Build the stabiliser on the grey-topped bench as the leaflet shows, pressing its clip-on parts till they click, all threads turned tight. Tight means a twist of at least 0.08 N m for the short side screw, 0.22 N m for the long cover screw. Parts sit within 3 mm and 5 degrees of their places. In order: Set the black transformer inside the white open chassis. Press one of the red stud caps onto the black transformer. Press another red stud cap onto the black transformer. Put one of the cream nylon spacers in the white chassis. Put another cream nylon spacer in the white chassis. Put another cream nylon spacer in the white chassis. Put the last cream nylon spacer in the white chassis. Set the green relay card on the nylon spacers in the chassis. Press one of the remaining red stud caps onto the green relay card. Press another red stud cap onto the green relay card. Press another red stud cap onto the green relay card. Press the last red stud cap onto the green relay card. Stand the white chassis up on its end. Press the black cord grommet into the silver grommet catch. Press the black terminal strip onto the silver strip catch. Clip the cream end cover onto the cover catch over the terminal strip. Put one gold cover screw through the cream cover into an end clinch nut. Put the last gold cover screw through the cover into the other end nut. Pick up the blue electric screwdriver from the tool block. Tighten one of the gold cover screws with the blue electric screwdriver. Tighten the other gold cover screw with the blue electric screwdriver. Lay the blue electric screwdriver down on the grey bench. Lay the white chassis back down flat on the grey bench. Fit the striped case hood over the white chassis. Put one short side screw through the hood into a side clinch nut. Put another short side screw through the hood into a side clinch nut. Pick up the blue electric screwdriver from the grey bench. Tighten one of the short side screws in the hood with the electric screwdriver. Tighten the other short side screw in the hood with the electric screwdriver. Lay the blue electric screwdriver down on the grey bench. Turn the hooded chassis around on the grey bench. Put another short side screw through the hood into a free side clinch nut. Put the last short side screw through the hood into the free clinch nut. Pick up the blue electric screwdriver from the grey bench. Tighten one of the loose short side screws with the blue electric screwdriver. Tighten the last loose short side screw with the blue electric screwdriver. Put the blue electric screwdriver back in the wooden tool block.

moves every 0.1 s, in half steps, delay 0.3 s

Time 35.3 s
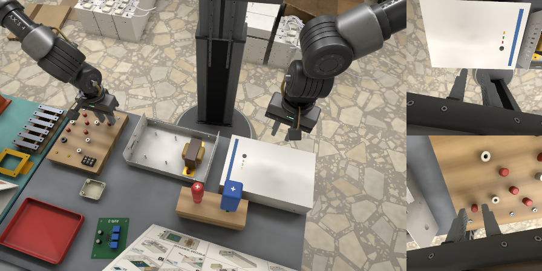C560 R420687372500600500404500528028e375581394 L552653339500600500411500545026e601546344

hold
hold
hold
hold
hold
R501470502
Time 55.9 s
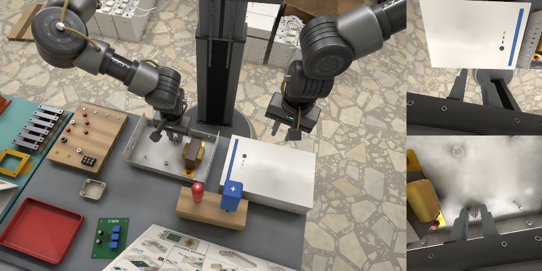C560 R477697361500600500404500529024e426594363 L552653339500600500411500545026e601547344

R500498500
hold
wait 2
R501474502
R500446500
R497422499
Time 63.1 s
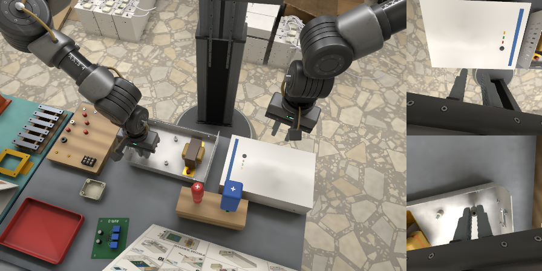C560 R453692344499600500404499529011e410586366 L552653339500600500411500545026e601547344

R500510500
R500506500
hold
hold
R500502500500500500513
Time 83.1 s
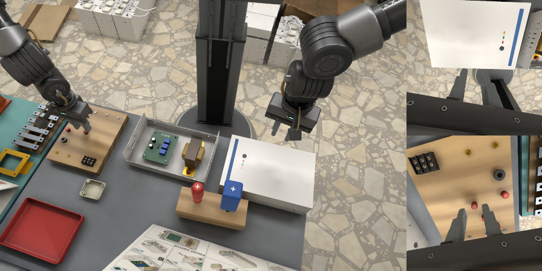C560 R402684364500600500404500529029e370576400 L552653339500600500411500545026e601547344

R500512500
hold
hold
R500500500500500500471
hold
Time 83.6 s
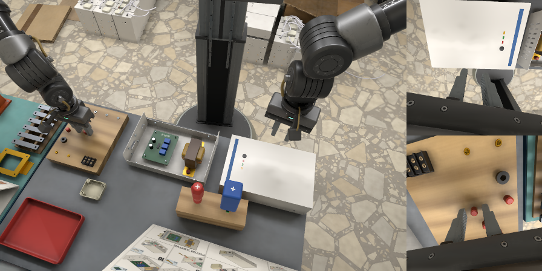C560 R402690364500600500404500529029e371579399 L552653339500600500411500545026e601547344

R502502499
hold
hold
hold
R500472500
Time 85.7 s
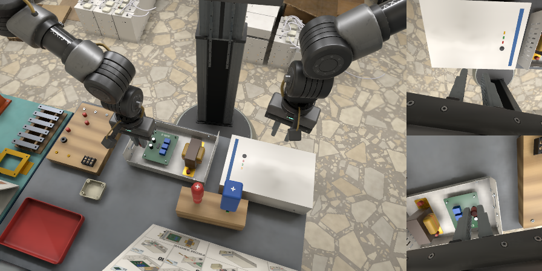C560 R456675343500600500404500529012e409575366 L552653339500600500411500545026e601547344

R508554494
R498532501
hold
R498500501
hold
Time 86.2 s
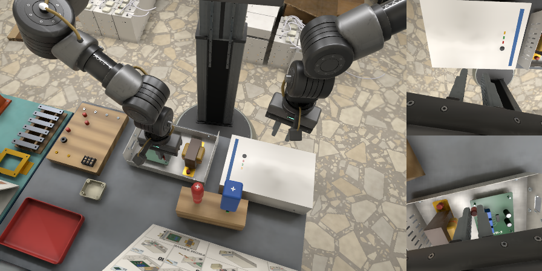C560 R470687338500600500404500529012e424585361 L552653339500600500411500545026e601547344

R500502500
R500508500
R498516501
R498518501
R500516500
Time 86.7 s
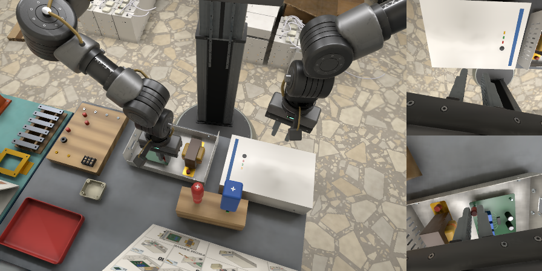C560 R470688338500600500404500529012e424586361 L552653339500600500411500545026e601547344

R500516500
R500516500
R500522500
R500526500
R500528500
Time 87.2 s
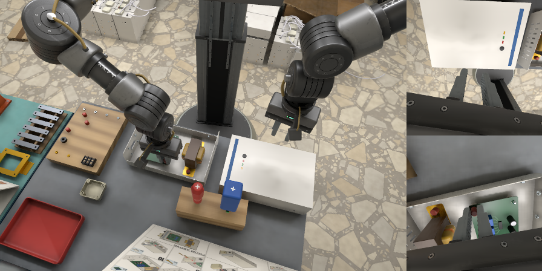C560 R470692338500600500404500529012e425589361 L552653339500600500411500545026e601547344

hold
hold
R498512501500498500500
R498498501
R500496500
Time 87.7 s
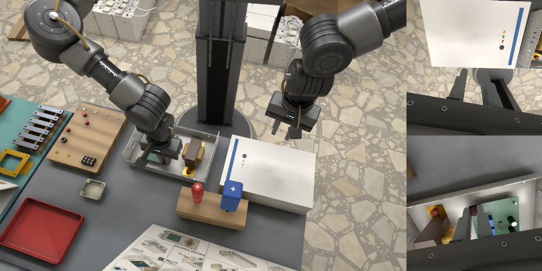C560 R470692338500600499404500529012e425589362 L552652340500600500411500545026e601547344

hold
hold
hold
R500498500500500500512
R500500500
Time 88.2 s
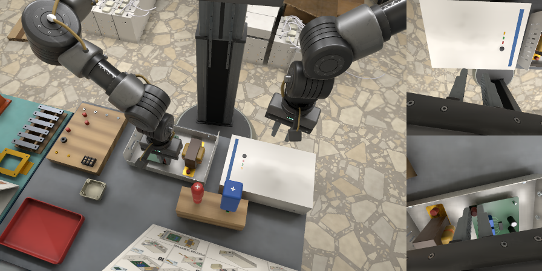C560 R470692338500600500404500528012e425589361 L552653339500600500411500545026e601547344

hold
hold
hold
hold
hold
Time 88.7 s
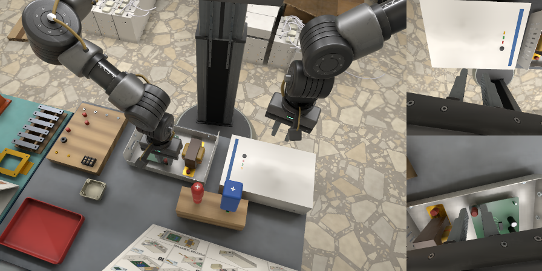C560 R470692338500600499404500528024e425589362 L552653339500600500411500545026e601547344

R500474500
R498446501500500500504
R486428507
R467428520
R439452531
R417482542e422478531
R405498549e416488540
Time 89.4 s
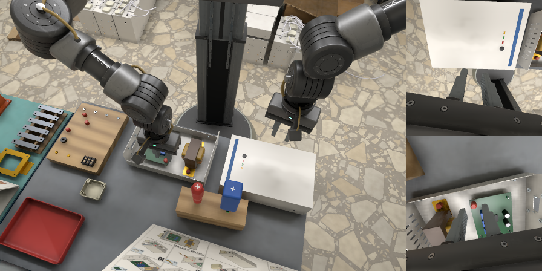C560 R469683339500600499404500528028e422583361 L552653339500600500411500545026e601547344

R405500549e412488548
R405500549
R409498547
R410500549
R408502550
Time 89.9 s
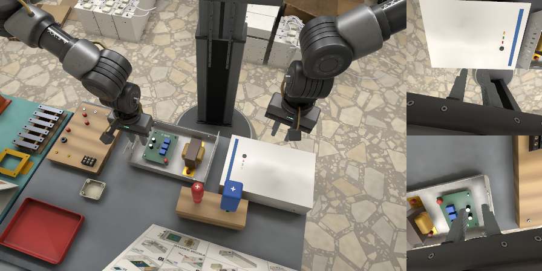C560 R448677349500600499404500528028e400576370 L552653339500600500411500545026e601547344

R405500549
R406500547e433488576
R409500547
R412502548
R426512540
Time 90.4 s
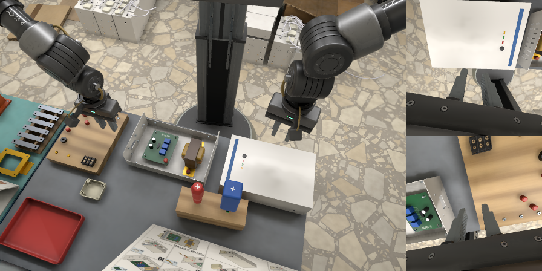C560 R424676362500600499404500528028e379575388 L552653339500600500411500545026e601547344

R443524529
R466534518
R486538507
R496524501
R500508500
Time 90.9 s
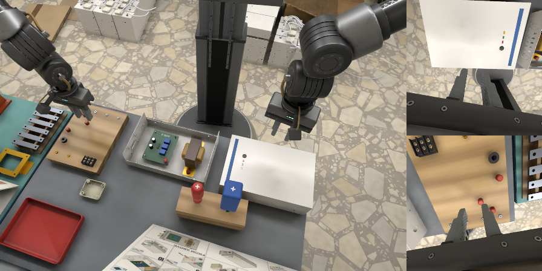C560 R403679372500600499404500528028e366575406 L552653339500600500411500545026e601547344

R500500500
hold
R500502500
R501512502502502499500
R503522501
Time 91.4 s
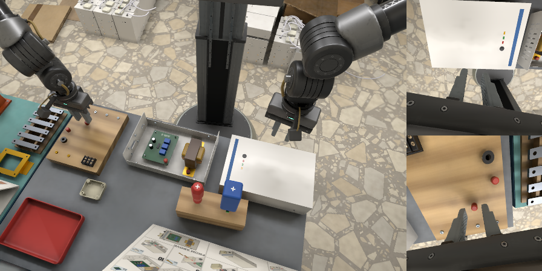C560 R400684373500600499404500528028e366577407 L552653339500600500411500545026e601547344

R503524501
R501520502500500500472
R501512502
R500506500
hold
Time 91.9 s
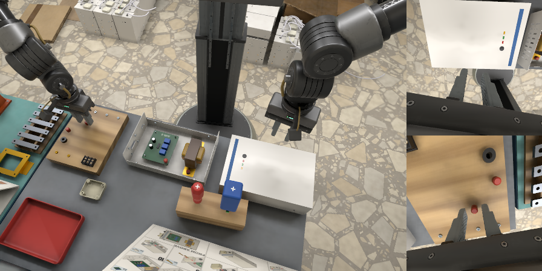C560 R401688373500600500404500529028e366580406 L552653339500600500411500545026e601547344

hold
hold
hold
R500474500e495478503
R503446501
R522430497
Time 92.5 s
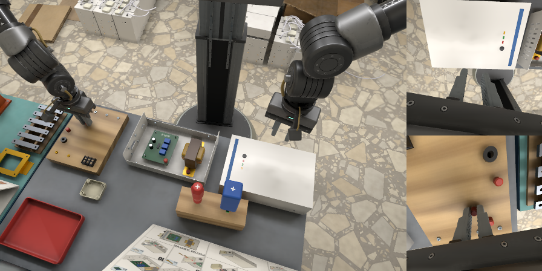C560 R401690373500600500404500529012e367581406 L552653339500600500411500545026e601547344

R545432491
R572456485
R594484482
R603500481e560506414
R606502479e568502411
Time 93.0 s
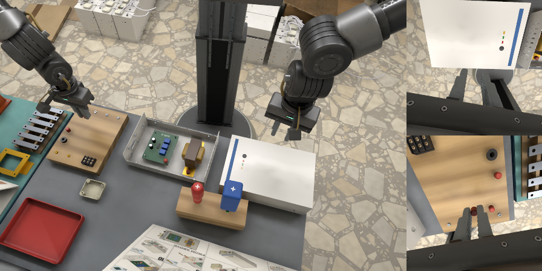C560 R405677373500600500404500529012e366574405 L552653339500600500411500545026e601547344

R603500481e572506417
R604500483
R603498481
R603500481
R605500480
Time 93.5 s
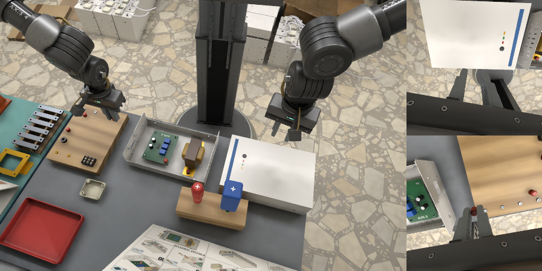C560 R431675368500600500404500529012e382574384 L552653339500600500411500545026e601547344

R603500481
R603500481e596504449
R599506482
R579530485500500500500
R554556490
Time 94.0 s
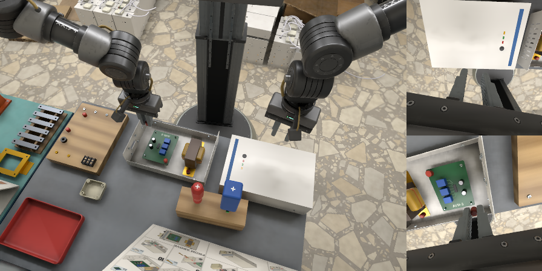C560 R459675363500600500404500529012e405578367 L552653339500600500411500545026e601547344

R525562495
R506550498
R498528501
R499510503
R500500500
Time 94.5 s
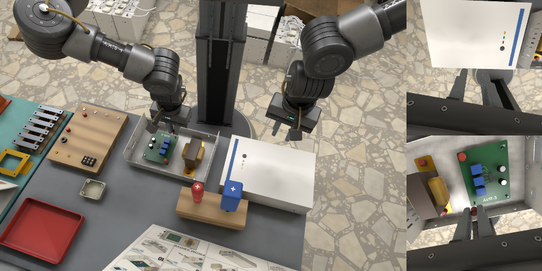C560 R477685360500600501404499529012e424586361 L552653339500600500411500545026e601547344

hold
R500500500
R498506501
R499514503
R499518503500498500500
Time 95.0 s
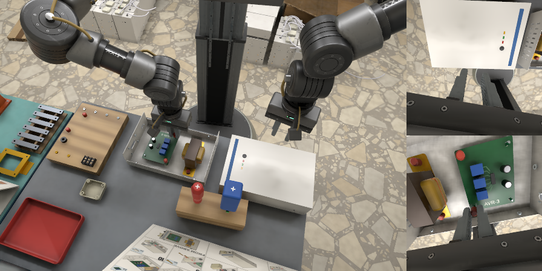C560 R477688360500600501404500529012e424589362 L552653339500600500411500545026e601547344

R501516502
R500516500
R500516500
R499520498
R500526500
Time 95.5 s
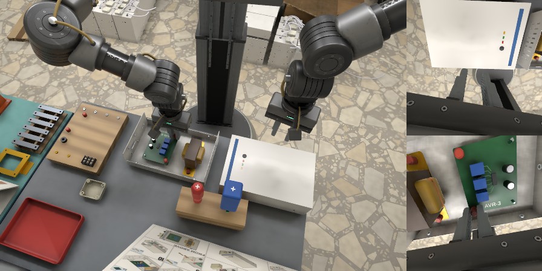C560 R477691361500600501404500529012e424591362 L552653339500600500411500545026e601547344

hold
R499524498
hold
hold
R499508498
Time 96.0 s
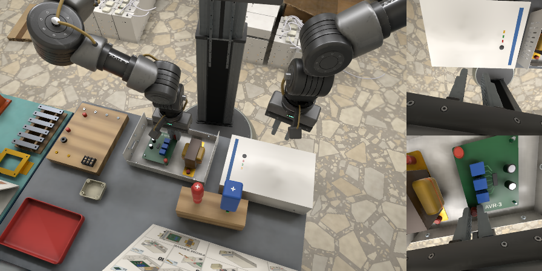C560 R477692361500600500404500528012e425592362 L552652340500600500411500545026e601547344

R499498498
R499494498
hold
hold
R499496498500500500512
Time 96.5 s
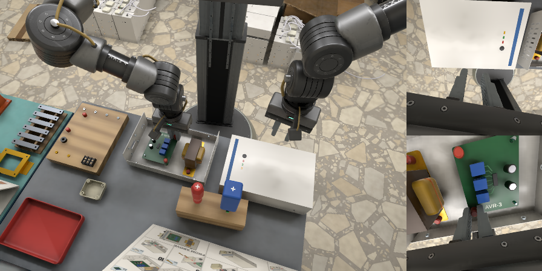C560 R477692361500600501404500528012e425592362 L552653339500600500411500545026e601547344

R500498500
hold
hold
R500502500
hold
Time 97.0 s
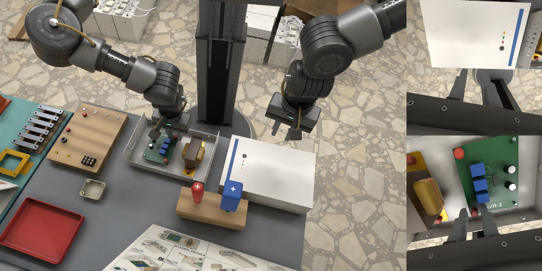C560 R477692360500600501404500528024e424592362 L552653339500600500411500545026e601547344

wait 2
R500472500e498474494
R497442502500500500504
R481424503
R459428511
R429454519
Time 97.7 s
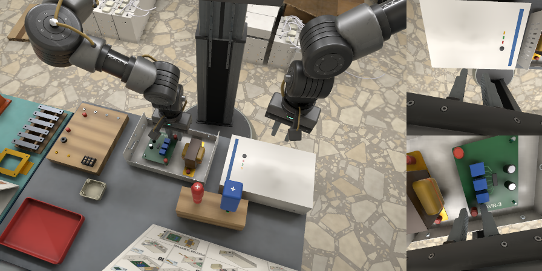C560 R477691361500600501404500528024e424590362 L552653339500600500411500545026e601547344

R407484527
R393500531
R392502530e403490556
R395500530e404486562
R396500529e409486569
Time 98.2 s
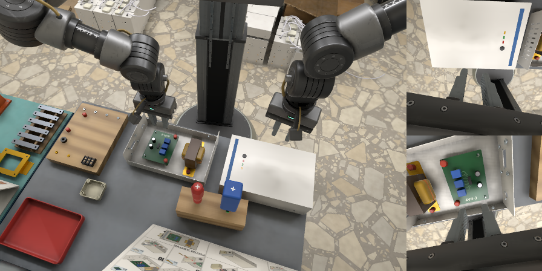C560 R463677364500600501404500528028e409579366 L552653339500600500411500545026e601547344

R398500531500500500500
R395500530
R393502531
R395500530
R396500529
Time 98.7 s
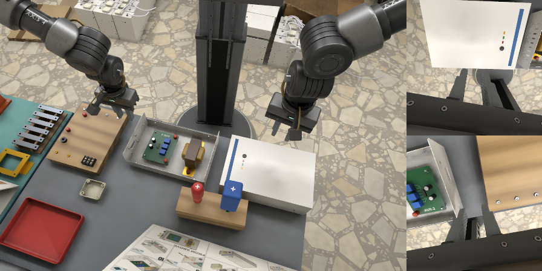C560 R435677371500600501404500528028e384576383 L552653339500600500411500545026e601547344

R399502530498502501500e448486591
R411510526
R431520520
R457534512
R479538505
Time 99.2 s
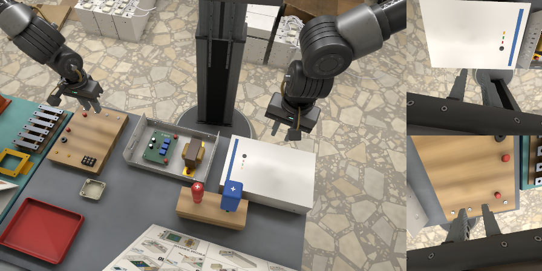C560 R407677379501600501404500529028e365574407 L552653339500600500411500545026e601547344

R493526500
R500510500
hold
hold
hold
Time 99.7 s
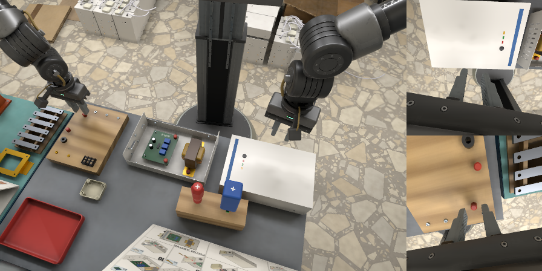C560 R397684381500600500404500529028e362577415 L552653339500600500411500545026e601547344

hold
R502518499
R502536499500498500472
R501530502
R500512500
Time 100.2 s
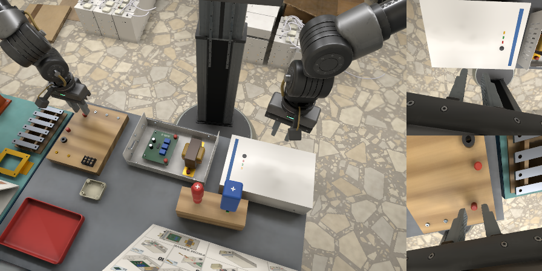C560 R397684382500600500404500529028e362577415 L552653339500600500411500545026e601547344

hold
hold
hold
hold
hold
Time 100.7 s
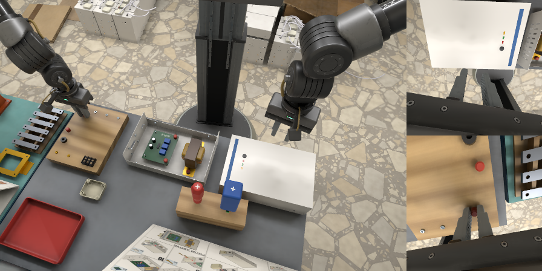C560 R397690381500600500404500528012e363580413 L552653339500600500411500545026e601547344

R500472500
R502444499
R519430489
R541434475e513464465
R563458455
R580484443
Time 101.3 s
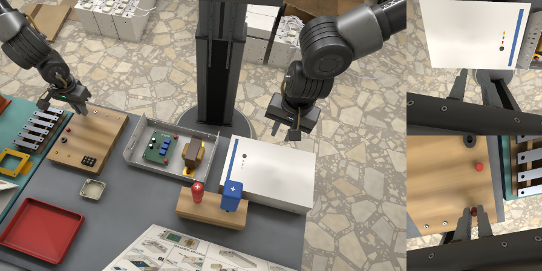C560 R397684381500600500404500528012e362577415 L552653339500600500411500545026e601547344

R587500439
R588502438
R588500441
R588498441e574504416
R588500438e577502421
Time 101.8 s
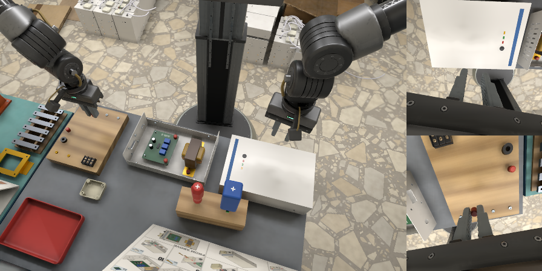C560 R414675370500600500404500528012e371573398 L552653339500600500411500545026e601547344

R588500438e583504427
R590500437e583506434
R583506441e580508443
R568530454
R546552469
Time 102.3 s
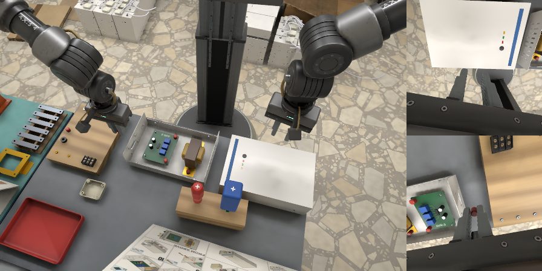C560 R437675354500600500404500528012e391574377 L552653339500600500411500545026e601547344

R522560485
R506554494
R498532501
R498510501
hold
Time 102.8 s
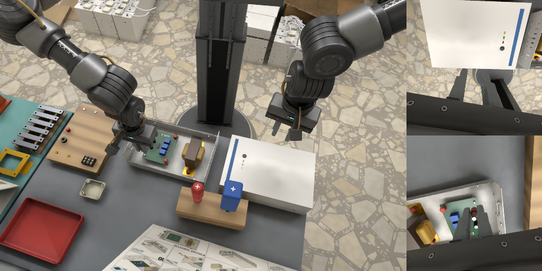C560 R453684344500600501404500528012e408582367 L552653339500600500411500545026e601547344

hold
hold
R498508501500502500500
R498516501
R498518501
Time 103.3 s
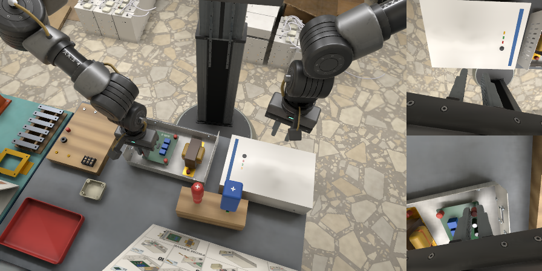C560 R453688344500600500404500528012e408585367 L552653339500600500411500545026e601547344

R500516500
R501516502
R500516500
R500520500
R500526500
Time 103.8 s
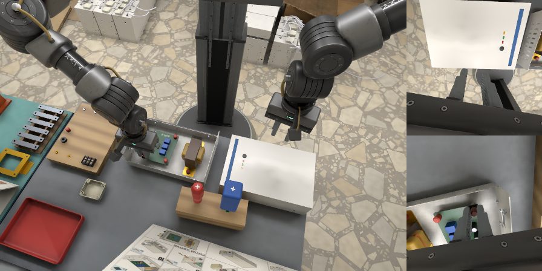C560 R453692344500600500404500529012e409587367 L552653339500600500411500545026e601547344

hold
hold
hold
R500510500
R500498500
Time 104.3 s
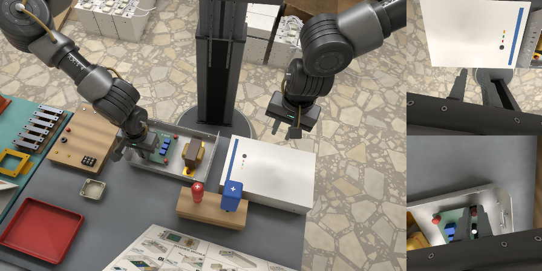C560 R453692344500600500404500529012e409588367 L552652340500600500411500545026e601547344

R500494500
hold
hold
R500496500500500500512
R500498500
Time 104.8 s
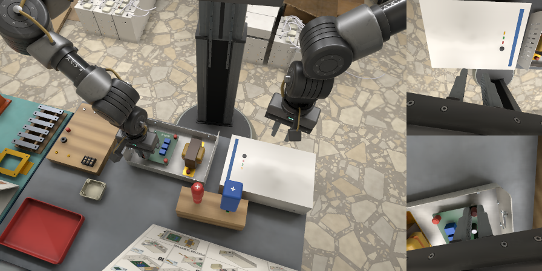C560 R453692344500600501404500529012e409588367 L552653339500600500411500545026e601547344

hold
hold
hold
hold
hold
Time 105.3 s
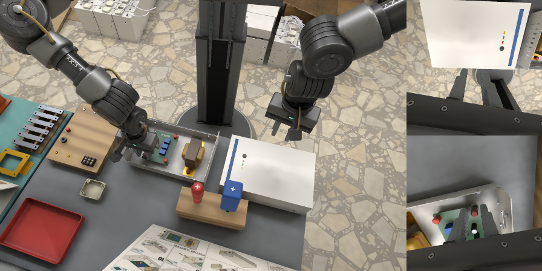C560 R453692343500600500404500529024e409588367 L552653339500600500411500545026e601547344

R500474500
R498444501500500500504
R483426507
R460428515e456444517
R430454525e441454530
R409482533e424478549
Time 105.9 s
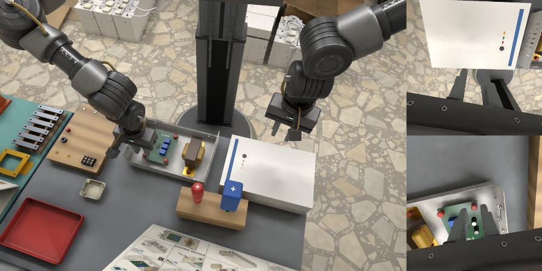C560 R452684344501600500404500529024e407584367 L552653339500600500411500545026e601547344

R399500540e419492559
R398500538
R398502538
R398498538
R399498537
